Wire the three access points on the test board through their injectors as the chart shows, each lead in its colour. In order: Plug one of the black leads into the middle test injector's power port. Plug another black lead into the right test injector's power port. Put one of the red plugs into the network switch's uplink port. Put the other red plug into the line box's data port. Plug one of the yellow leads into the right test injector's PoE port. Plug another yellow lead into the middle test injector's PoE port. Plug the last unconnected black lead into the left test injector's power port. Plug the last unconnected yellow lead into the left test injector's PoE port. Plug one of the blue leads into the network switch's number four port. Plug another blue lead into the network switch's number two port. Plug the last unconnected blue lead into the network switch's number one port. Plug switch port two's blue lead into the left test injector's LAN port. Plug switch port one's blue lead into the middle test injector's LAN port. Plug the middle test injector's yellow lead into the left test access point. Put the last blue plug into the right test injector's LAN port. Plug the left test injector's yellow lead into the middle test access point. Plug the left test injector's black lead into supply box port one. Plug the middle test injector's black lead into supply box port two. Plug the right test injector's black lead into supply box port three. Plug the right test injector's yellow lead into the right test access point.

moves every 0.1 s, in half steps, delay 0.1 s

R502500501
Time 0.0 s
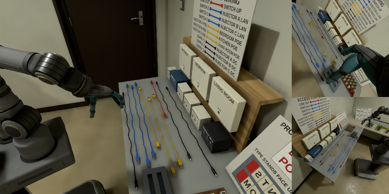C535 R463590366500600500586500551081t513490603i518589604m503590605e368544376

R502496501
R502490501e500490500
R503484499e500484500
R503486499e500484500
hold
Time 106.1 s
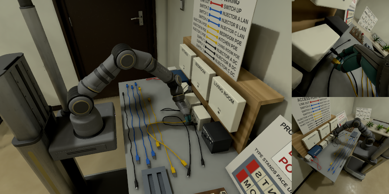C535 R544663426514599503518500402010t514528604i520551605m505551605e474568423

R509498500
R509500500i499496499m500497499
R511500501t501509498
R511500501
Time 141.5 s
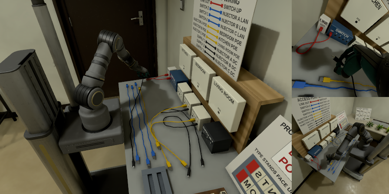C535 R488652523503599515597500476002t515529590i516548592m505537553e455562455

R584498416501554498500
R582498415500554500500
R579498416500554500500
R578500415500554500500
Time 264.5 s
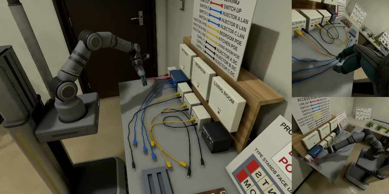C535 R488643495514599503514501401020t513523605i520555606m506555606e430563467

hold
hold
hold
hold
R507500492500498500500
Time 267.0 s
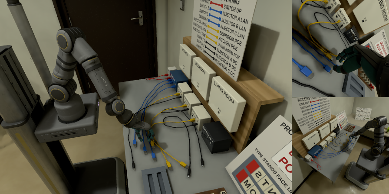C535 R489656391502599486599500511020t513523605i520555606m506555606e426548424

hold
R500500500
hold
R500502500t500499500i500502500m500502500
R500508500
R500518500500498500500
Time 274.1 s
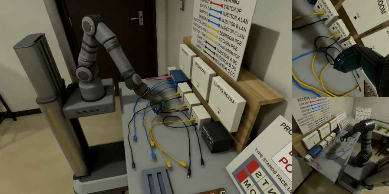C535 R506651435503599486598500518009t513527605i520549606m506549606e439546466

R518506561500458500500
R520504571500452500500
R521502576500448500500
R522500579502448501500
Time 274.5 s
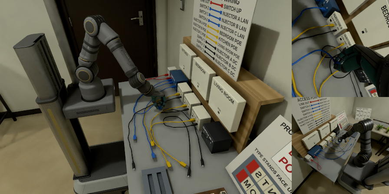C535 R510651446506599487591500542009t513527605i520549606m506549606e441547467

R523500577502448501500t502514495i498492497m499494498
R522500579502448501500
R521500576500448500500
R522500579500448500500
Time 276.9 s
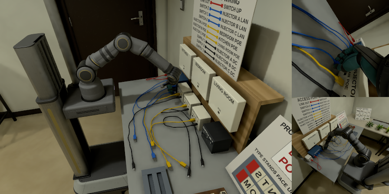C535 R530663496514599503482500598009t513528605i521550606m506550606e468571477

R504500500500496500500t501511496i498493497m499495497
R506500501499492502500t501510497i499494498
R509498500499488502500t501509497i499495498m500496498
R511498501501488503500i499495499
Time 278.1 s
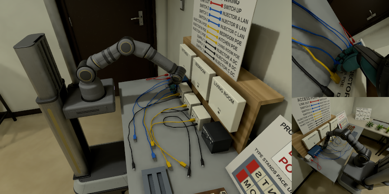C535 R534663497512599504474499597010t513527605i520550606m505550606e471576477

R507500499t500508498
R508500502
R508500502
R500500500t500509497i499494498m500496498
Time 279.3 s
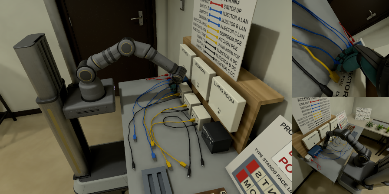C535 R535663497512599504474499597010t513527604i520550606m506550606e472577477

Rt503532484i497483492m499485492
R502500497
Rt503532483i497482492m497485492
Rt503531484i496484493
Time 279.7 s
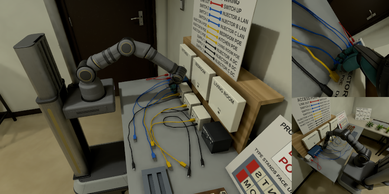C535 R535663497512599504474499597008t513528604i521549605m509549605e472577477

R503500499i494487494
R504498500t504535481i492486494m495482490
R509498500t505538478i494482492m495479489
R512498500t508540475i497478489m496477487
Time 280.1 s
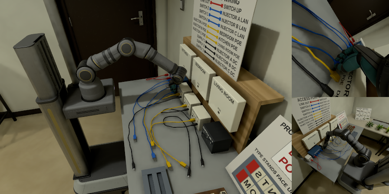C535 R535663496512599504474499597007t511529604i518548605m508550606e472577477

R515498497t509540474i499477488m498477486
R515500497
R516500495
R518500496
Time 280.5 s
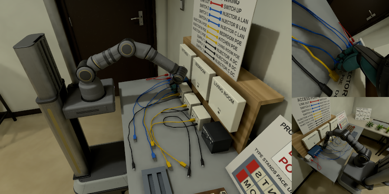C535 R536663497511599505474499596006t513530604i521547605m505550606e472579477

R520500497
R522500498
R524500498
R525500496
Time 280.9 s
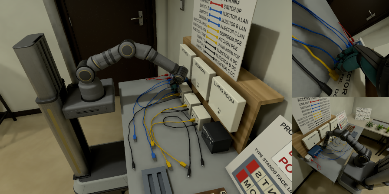C535 R536663497511599505474498596006t513530604i521548605m505550606e473580477

R523502497
R523500497
R523500497
R523500497
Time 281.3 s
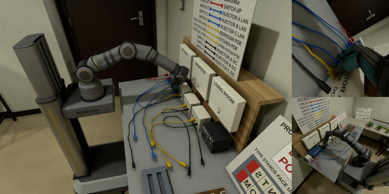C535 R538663497511599505473498596006t514531604i522548606m505550606e474582477

hold
hold
R515500497
R511500497
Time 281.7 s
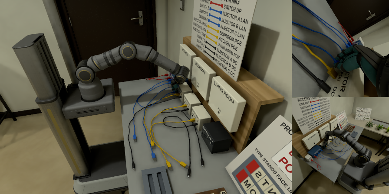C535 R538663497510599505473498596006t514531604i522549606m506551606e474582476

R506500497
R504500497
R500500496
R497500496
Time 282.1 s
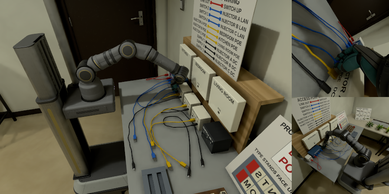C535 R537663497512599505474499596006t513531604i521548606m505550606e473580477

R497500496
R499500497498500499500
hold
hold
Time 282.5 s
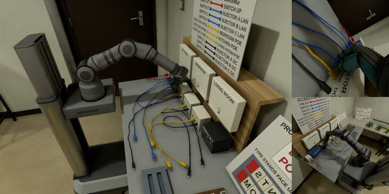C535 R537663497512599504474499596006t512531604i521548605m505550606e473579477

R497500496
R497498498
hold
hold
R498498499
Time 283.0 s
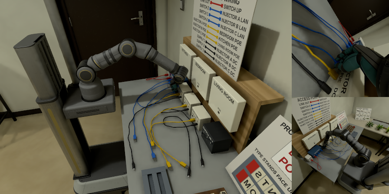C535 R537663497512599504474499597006t512530604i520547605m505550606e473579477

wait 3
Rt507540475i495478489
Rt506534481i496482492m499480489
Rt503515494i498495497m500492495
Rt501497500i500506500m500503499
Rt502493501i501508500m500505499
Rt502493500i501508500m500505499
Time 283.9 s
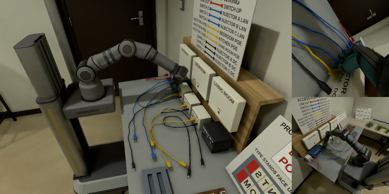C535 R537663496512599504474499597010t511528604i519550605m505552606e472579477

Rt501494500i501506500
Rt500498500i500502500m500501500
Ri500499500
R501500498
hold
Rt500498500
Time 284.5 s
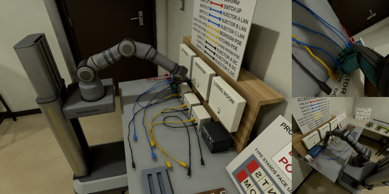C535 R537662497512599504474500597019t513524604i520556605m505556605e472578477

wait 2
R498494499t499497501
R494488499
R488474498500502500500
R480460495500504500500
R464444491500510500500t501500500
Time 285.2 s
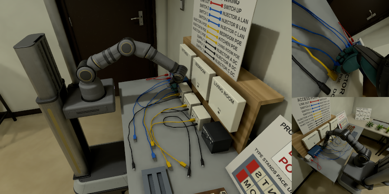C535 R536661496512599504474500597021t512522605i520555605m505556605e471576477

R449432485500516500500t501501500
R435432473500524500500
R426440456500530500500
R424460432501538503500
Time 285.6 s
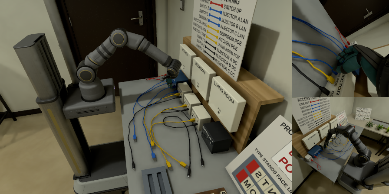C535 R528650494514599503483500599021t513522605i520555605m505556605e462563477

R424478411501546503500
R429494394499552502500
R431502386499554502500
R438506382499556502500
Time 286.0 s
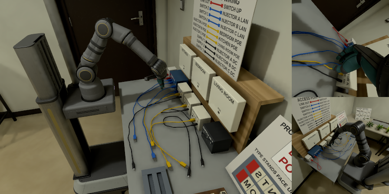C535 R514644480514599499511499599021t513522605i520555605m505556605e448551473

R443506381499560502500
R448506381500560500500
R449506382500560500500
R450506380499560502500
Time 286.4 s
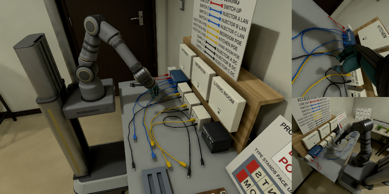C535 R503645458512599494546499589020t513523605i520555605m505556605e440546468

R453506379499562502500
R451506378499560502500
R451506378499560502500
R449508379497558501500
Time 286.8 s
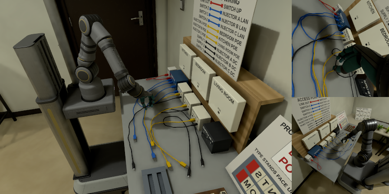C535 R493647436509599490576499565020t513523605i520555605m505556605e436545464

R446510384498558499500
R445518393498554499500
R450528405500550500500
R461536423499544502500
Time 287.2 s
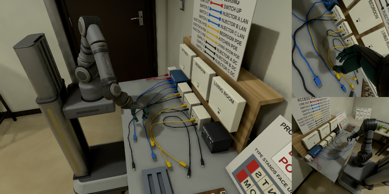C535 R483649415505599488594499534020t513523605i520555605m505556605e436546459

R472540440499536502500
R480532461497526501500
R488522477498516499500
R494510490
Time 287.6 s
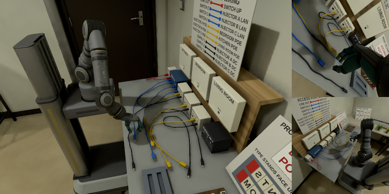C535 R476655403502599487599500510020t513523605i520555605m505556605e441549454

hold
hold
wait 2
R502500505t500499499i500502500m500501500
R501502514
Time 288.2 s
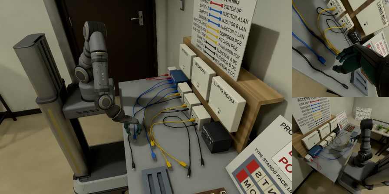C535 R476657402502599486600499507021t513523605i520555605m505556605e442550453

R500510528501498503500t500499500
R501518539501496503500m500501500
R501528539
R501538531
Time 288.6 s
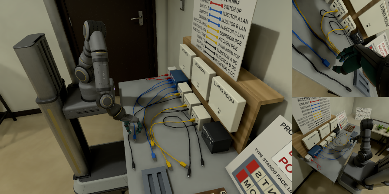C535 R476659407501599486600500509023t513521605i520557605m505557605e441549454

R500542516
R501542507
R501536503
R500530500
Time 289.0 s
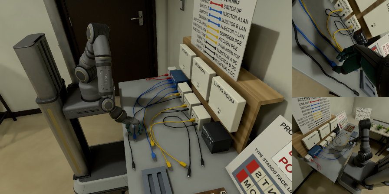C535 R476666410501599486600501509023t513521605i520557605m505557605e445552452

R500520500
R500512500
hold
R500502500
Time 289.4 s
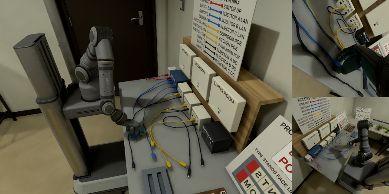C535 R475670410501599487600501509023t513521605i520557605m505557605e448555450

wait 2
Rt500506500i500496500m500495500
hold
Rt500506500i500496500m500495500
Rt500505500i500495500m500495500
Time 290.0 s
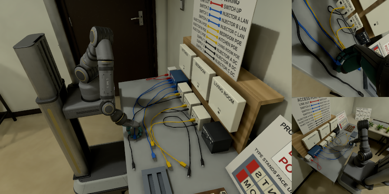C535 R475670410501599486600501509017t513525605i520555605m505554605e449555450

Rt500505500m500495500
Rt500500499i500495500m500500499
Rt500505498i499499499m500498498
Rt501510497i499498499m500496498
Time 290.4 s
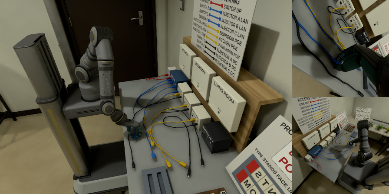C535 R475670410501599486600500509012t513527605i520551606m505551606e449555450

Rt501511497
Ri500497499
Rt500508498
hold
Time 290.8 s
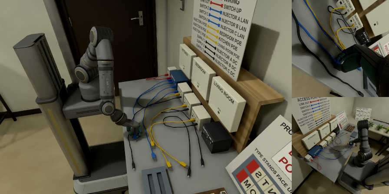C535 R475670410501599486600501509011t513529604i520552605m505552605e449555450

Ri499496499
hold
R502496501500498500500t501513496i499494498m499493497
R503492499t502517493i499492497m499491496
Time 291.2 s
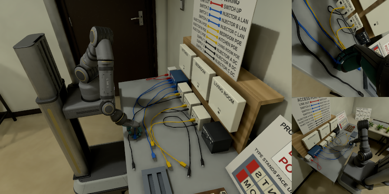C535 R475670410501599486600501509011t513528605i520552605m505551605e449555450

R503482499500496500500t502518493
R502470501500494500500i499492497m500491496
R506454506500488500500i498491497
R513442514500482500500
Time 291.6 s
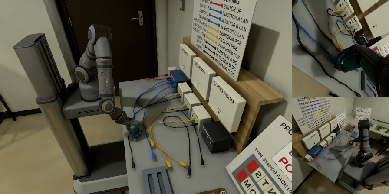C535 R476666410501599486599500512009t513529604i520551605m505551605e447554451

R523438524500472500500
R535440536500462500500
R544450548500454500500
R550464558499450502500
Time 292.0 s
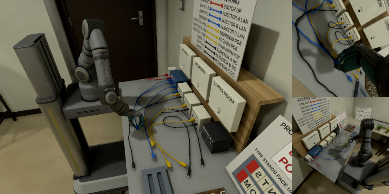C535 R480655415504599487595500530009t513529604i520551605m505551605e440548456

R555478565500448500500
R557490569500448500500
R558496572502448501500
R558500572502448501500
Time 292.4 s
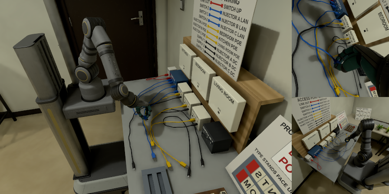C535 R490651426508599488581501559009t513529604i519551605m505551605e440547460

R561500571502448501500
R562500569500450500500
R565500571500450500500
R568500571501450498500
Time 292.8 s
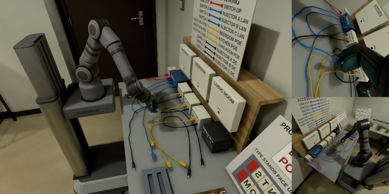C535 R502651439510599491557501582009t513529604i519551605m505551605e446550462

R572500568501448498500
R577502566500448500500
R580504566500450500500
R581508564500452500500
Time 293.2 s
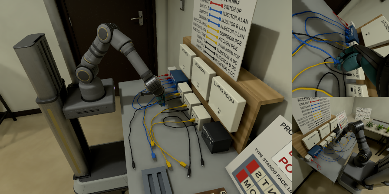C535 R515652452513599495528501596009t513529604i519551605m505551605e454555464

R574512560501454498500
R565520552501456498500
R552528538501462498500
R543534526500470500500
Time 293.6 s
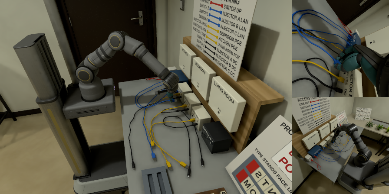C535 R528654462513599499499501600009t513529604i520551605m505551605e464565466

R535536515500478500500
R529534509500484500500
R520528505501488498500
R513518501501492498500
